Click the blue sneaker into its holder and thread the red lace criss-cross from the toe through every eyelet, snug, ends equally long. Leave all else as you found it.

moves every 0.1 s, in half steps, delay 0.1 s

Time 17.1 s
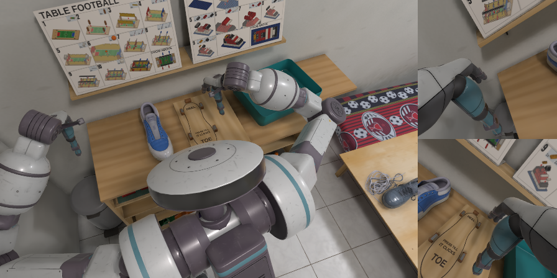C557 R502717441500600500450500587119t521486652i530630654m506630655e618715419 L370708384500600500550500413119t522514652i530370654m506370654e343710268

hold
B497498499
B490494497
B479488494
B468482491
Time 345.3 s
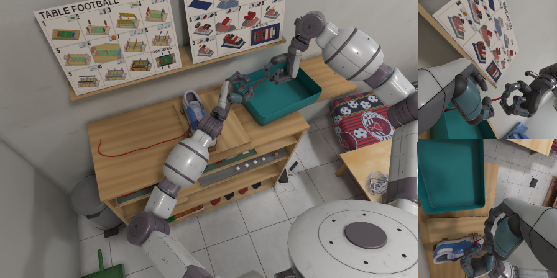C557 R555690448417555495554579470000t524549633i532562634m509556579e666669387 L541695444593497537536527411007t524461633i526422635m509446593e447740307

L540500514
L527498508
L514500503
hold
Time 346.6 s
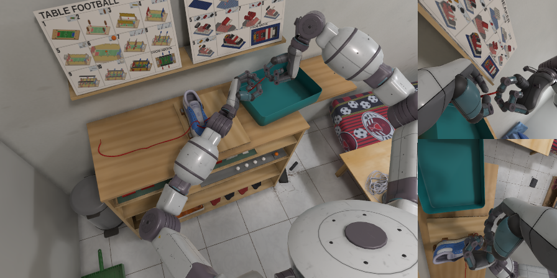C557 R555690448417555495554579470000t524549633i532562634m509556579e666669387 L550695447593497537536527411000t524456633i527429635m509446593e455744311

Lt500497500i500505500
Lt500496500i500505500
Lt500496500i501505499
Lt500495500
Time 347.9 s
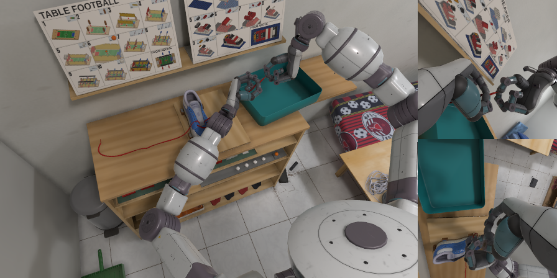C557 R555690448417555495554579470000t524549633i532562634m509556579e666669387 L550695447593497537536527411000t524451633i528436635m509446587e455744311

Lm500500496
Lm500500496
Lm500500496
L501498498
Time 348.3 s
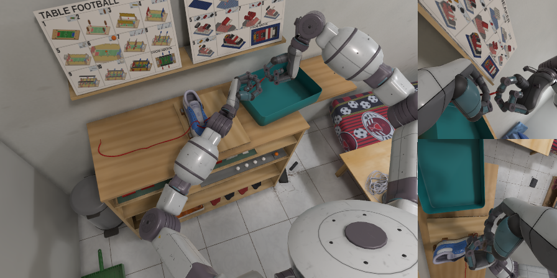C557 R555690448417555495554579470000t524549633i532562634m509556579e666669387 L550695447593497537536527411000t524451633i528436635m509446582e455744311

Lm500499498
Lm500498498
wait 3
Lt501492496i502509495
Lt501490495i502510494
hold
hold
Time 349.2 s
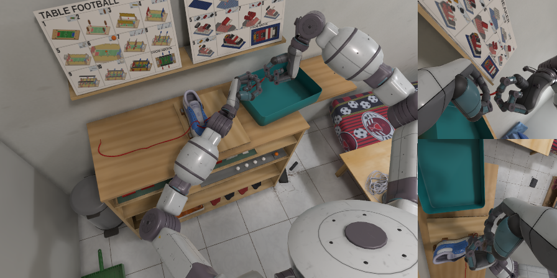C557 R555690448417555495554579470000t524549633i532562634m509556579e666669387 L550695446593497537536527411000t524451633i528436636m509444579e455744311

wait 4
Rt501507496i498495496m500499502
Rt500500499i497502499m500498508
Rt500494500i496511501m500500510
Rt501493501i497512501m500499512
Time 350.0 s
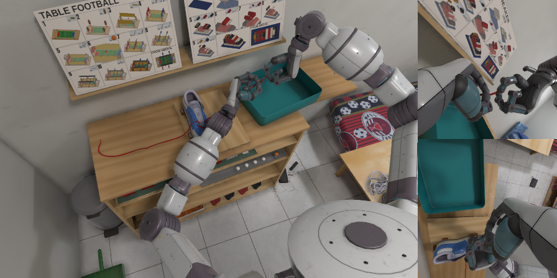C557 R555690448417555495554579470000t523548632i529564634m509554583e666669387 L550695446593497537536527411000t524451633i528436636m509444579e455744311

Rt501493501i497511501m500500507
Ri498505500
Rt500499500i500501500
Ri500499500
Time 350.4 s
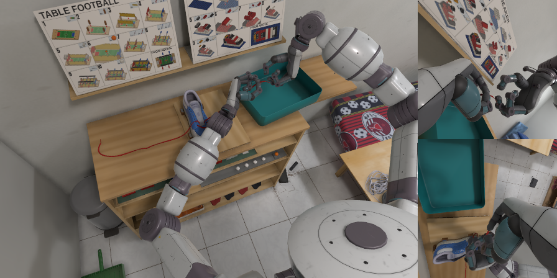C557 R555690448417555495554579470004t524541633i526576635m509554592e666669387 L550695446593497537536527411000t524451633i528436636m509444579e455744311

hold
hold
L491506497
L480512491
R515492501 L472518488
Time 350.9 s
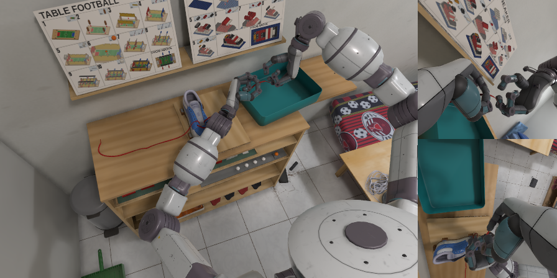C557 R555690448417555495554579470003t524541633i526575635m509554592e666669387 L548696446593497537536527411000t524451633i528436636m509444579e454744311

R531480503 L472518488
R549476507 L481512493
R554480511
R556484516e529490485 L500500500
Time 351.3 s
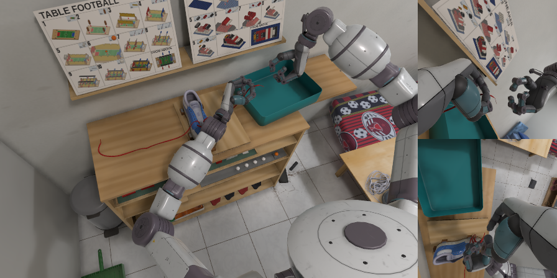C557 R562687449417555495554579470003t524541633i527575635m509554592e669668386 L544699444593497537536527411000t524451633i528436636m509444579e450743307

R554486515
R535490508
R514494503
hold
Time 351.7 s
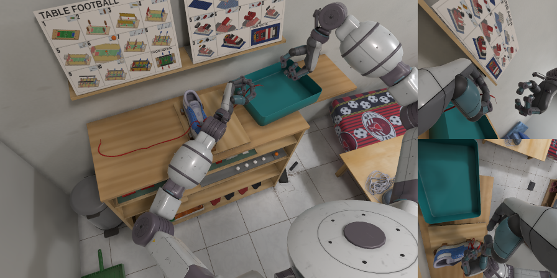C557 R571684451417555495554579470003t524541633i526575635m509554592e674667384 L544699444593497537536527411000t524451633i528436636m509444579e449744307

hold
R499502502
hold
hold
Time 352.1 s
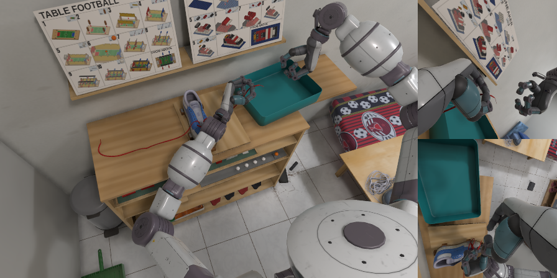C557 R571684451417555495554579470003t524541633i527575635m509554592e674667384 L544699444593497537536527411000t524451633i528436636m509444579e449744307

R498500495521480495500 L499460491498502495500e493484502
R497500490540460489500 L498420482493504489500e494480506
R497496484550450486500 L498394476492504487500e499482510
R497498484550450486500 L499400474492504487500
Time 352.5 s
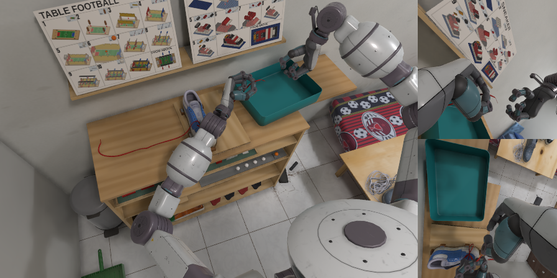C557 R571684450421561490561579496003t524541633i526575635m509554592e674665383 L543688442593494535535523409000t524451633i528436636m509444579e448741308

R497498486550450486500 L495402477493504485500
R497502486549452488500 L494410476493504485500
R497500486549452488500 L490416475496504488500
R497500484549450488500 L486422474501502490500
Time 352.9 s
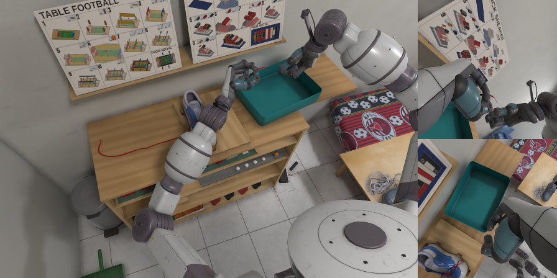C557 R571685447432572487561565545003t524541633i527575635m509554592e679665380 L542668436593486533535514407000t524451633i528436636m509444579e449739310

R495500483550450486500 L480430472505500491500e491488501
R495502483549452488500 L479440471505500491500e487488495
R495500483549452488500 L474442472507502492500e487488495
R498500482549452488500 L472444471507502492500e487492493
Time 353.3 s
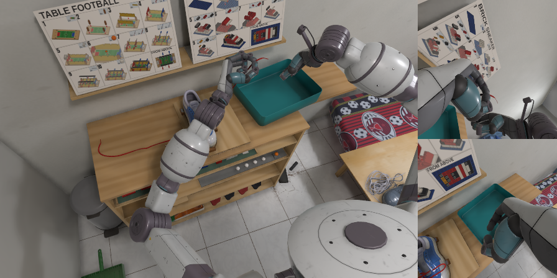C557 R570685444444583492542536583003t524541633i527575635m509554592e686667376 L538654430593479532535515407000t524451633i528436636m509444579e448737311

R498502482549450488500 L470446470506500494500
R499504480548450490500 L473446469506500494500
R499504480548450490500e548516462 L472446471507502492500
R496504482548452490500e546514461 L474446472505502491500
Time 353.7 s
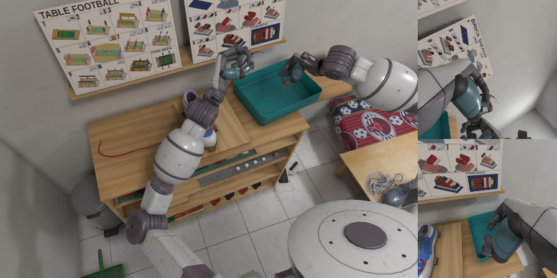C557 R570686441454588505510500600003t524541633i527575635m509554592e695670370 L532642424592473530535517408000t524451633i528436636m509444579e445735309

R486510480546452489500e537514467 L472444471505500491500
R476518479543456492500 L474448472506500494500
R463528478526472505500 L483468481
R451540478507486517500 L494490494
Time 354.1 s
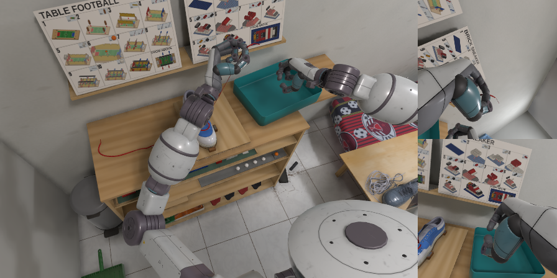C557 R567688437457588519477469592003t524541633i527575635m509554592e702673364 L526631418590468529536519409000t524451633i528436636m509444578e443733308

R437548480499494521500 L499500502501502498500
R429554479496496522500
R424554475498496523500e470532525
R424552475498496523500e467534526
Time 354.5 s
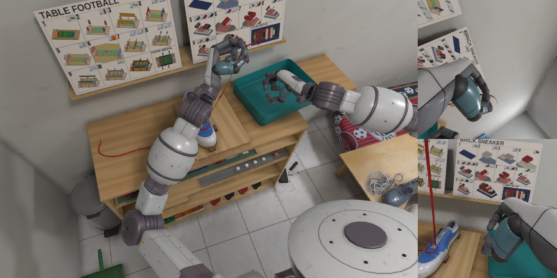C557 R553698432444581517477465591003t524541633i527575635m509554592e700679366 L526630418590467528535519408000t524451633i528436636m509444579e442732308

R425552473499494521500e465542528
R426556476497494520500e460552528 L500500500
R424554475498496523500e456558527
R430550477499496521500
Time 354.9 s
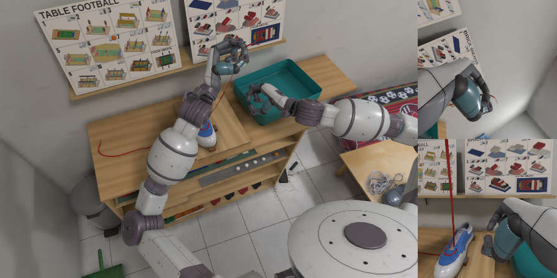C557 R536709427432572513479463591003t524541633i527575635m509554592e693687372 L526630417590467528535519408000t524451633i528436636m509444579e442732308

R455532484500498513500
hold
hold
hold
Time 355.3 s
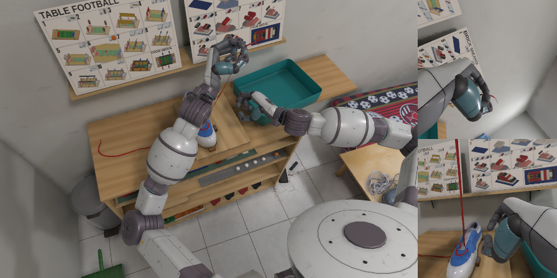C557 R528714424426567512481462590003t524541633i527575635m509554592e687696375 L526630417590467528535519408000t524451633i528436636m509444579e442732308

R500500500
hold
hold
R498500499 L499500502
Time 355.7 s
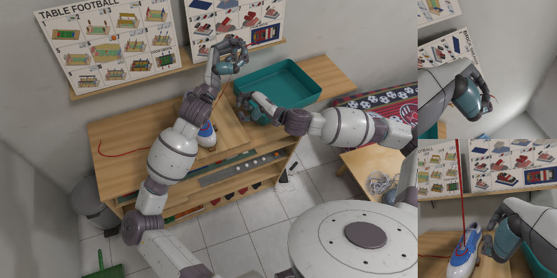C557 R528714424426567512481462590003t524541633i527575635m509554592e687696375 L526630417590467528535519408000t524451633i528436636m509444578e442732308

hold
hold
hold
hold
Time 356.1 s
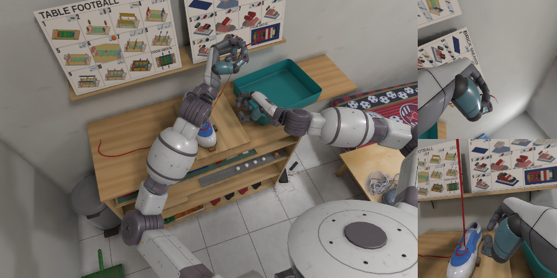C557 R528714424426567513481462590003t524541633i527575635m509554592e686696375 L526630418590467528535519408000t524451633i528436636m509444579e442732308

hold
hold
hold
hold
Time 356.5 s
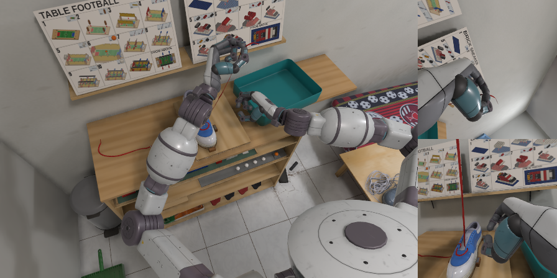C557 R528714424426567513481462590003t524541633i527575635m509554592e686696375 L526630418590467528535519408000t524451633i528436636m509444579e442732308

hold
hold
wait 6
L505480498
L510460495
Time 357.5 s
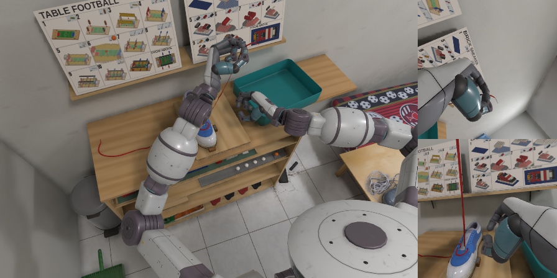C557 R528714424426567513481462590003t524541633i527575635m509554592e686696375 L526630418590467528535519408000t524451633i528436636m509444579e442732308

L513454494
L512464496e510484520
L510470497e508486518
L507474498e507488515
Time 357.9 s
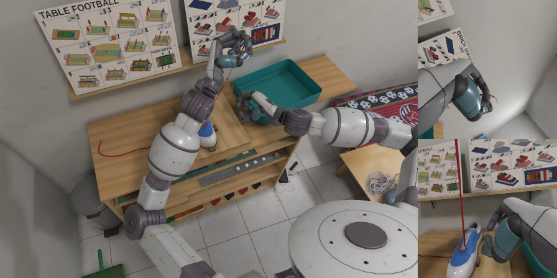C557 R528714424426567513481462590003t524541633i527575635m509554592e686696375 L528622417590467528535519408000t524451633i528436636m509444579e444729313

L507476498e507490515
L507476498500498500500e506490513
L505484498e506492508
L501492498e503498503
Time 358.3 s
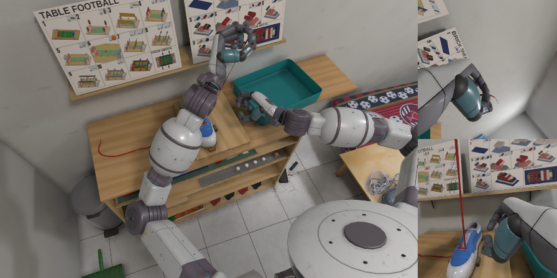C557 R528714424426567512481462590003t524541633i527575635m509554592e686696375 L530617416590467528535519409000t524451633i528436636m509444579e445726316

hold
hold
hold
hold
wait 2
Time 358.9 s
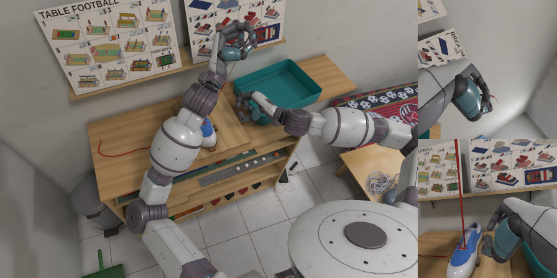C557 R528714424426567513481462590003t524541633i527575635m509554592e686696375 L530616416590467528536519409000t524451633i528436636m509444579e446726316

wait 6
L444510490495498496500
L387520478490496492500
L353526473488494492500e414496403
L355524471488494492500e415488399
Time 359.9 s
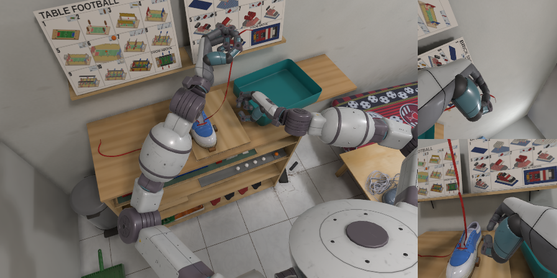C557 R528714424426566512481462590003t524541633i527575635m509554592e686696375 L515619414588465532538514409000t524451633i528436636m509444578e440727309

L361524473486494491500e422484398
L365526475486494491500e433482397
L366532475487494493500e441484398
L372542473489494496500e448486396
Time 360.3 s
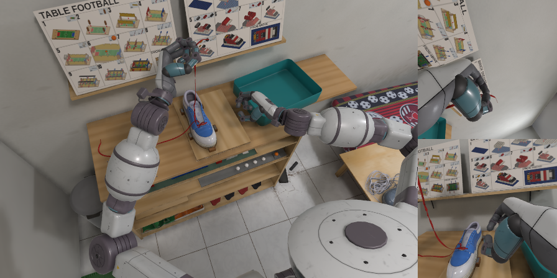C557 R528714424426566513481462590003t524541633i527575635m509554592e686696375 L486624409584463539543503410000t524451633i528436636m509444578e424724288

L379556471488494504500
L387566472488494515500
L398580472487496525500
L406590473487498529500
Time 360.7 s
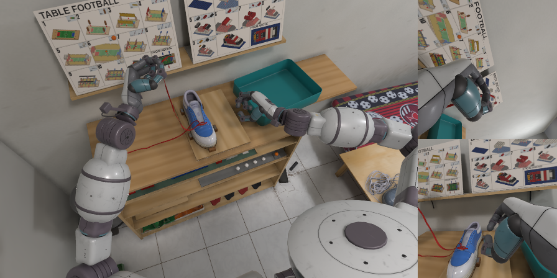C557 R528714424426567513481462590003t524541633i527575635m509554592e686696375 L461637403584472546547498412000t524451633i528436636m509444578e414721266

L408598471487498531500
L410602472487498531500
L413602471487498531500
L418602475487498531500
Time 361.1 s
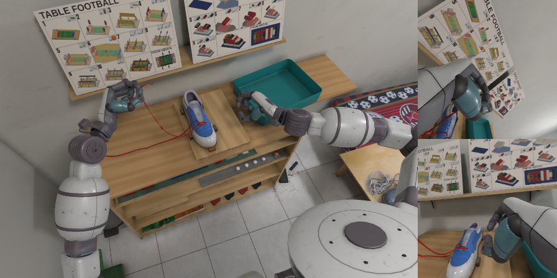C557 R528714424426567512481462590003t524541633i527575635m509554592e686696375 L442659397587495549549500413000t524451633i528436636m509444578e412723252

L431602479486496533500
L449604488485496535500
L471606498483496541500e490480469
L490608505481496546500
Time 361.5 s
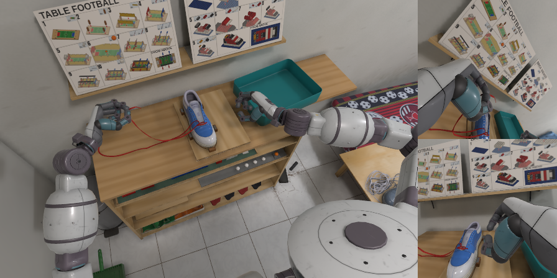C557 R528714424426567513481462590003t524541633i527575635m509554592e686696375 L429681394584521550551503414000t524451633i528436636m509444578e411724242

L506608513482496551500
L519608518481496553500
L528602523481494553500
L534592525482494551500
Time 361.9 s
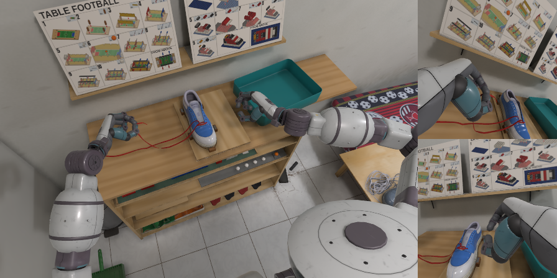C557 R528714424426567513481462590003t524541633i527575635m509554592e686696375 L430706397568555548551511415000t524451633i528436636m509444578e409720240

L543570528484496543500
L551550531487498536500
L559526536489498532500
L567512539489498530500e511504570
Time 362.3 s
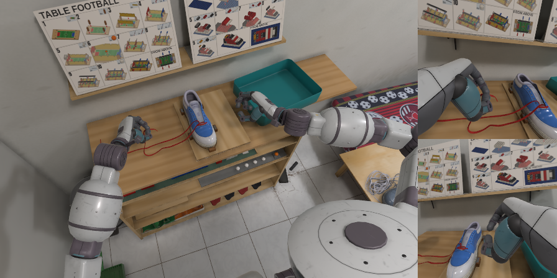C557 R528714424426567513481462590003t524541633i527575635m509554592e686696375 L438721402548577542549517414000t524451633i528436636m509444578e410720247

L571502540490498528500e513502577
L573500539491500526500e518502581
L572500541491500526500e522504587
L572500541491498526500e526500588
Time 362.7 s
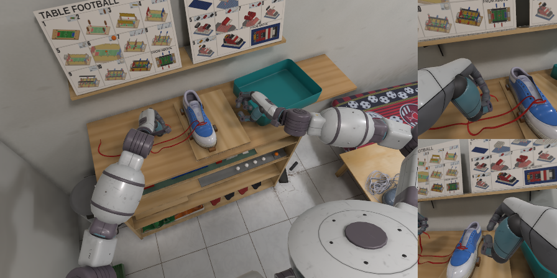C557 R528714424426567513481462590003t524541633i527575635m509554592e686696375 L452722410531588537546520414000t524451633i528436636m509444578e413721262

L572502541490498528500
L567500537492500527500
L542500524494500517500
hold
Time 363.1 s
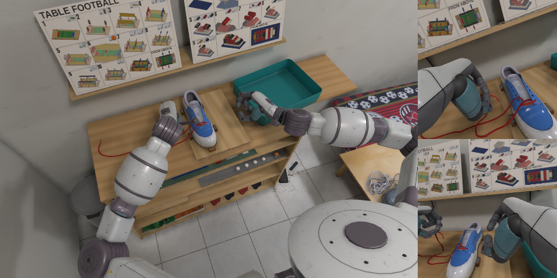C557 R528714424426567513481462590003t524541633i527575635m509554592e686696375 L466722418513594532542523413000t524451633i528436636m509444578e419721281

hold
L499500497
hold
hold
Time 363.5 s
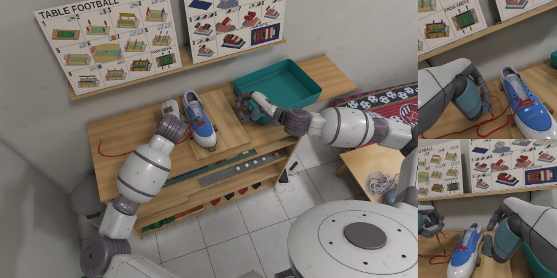C557 R528714424426567513481462590003t524541633i527575635m509554592e686696375 L466722418512594531543523413000t524451633i528436636m509444578e420721283

L502500501
hold
hold
hold
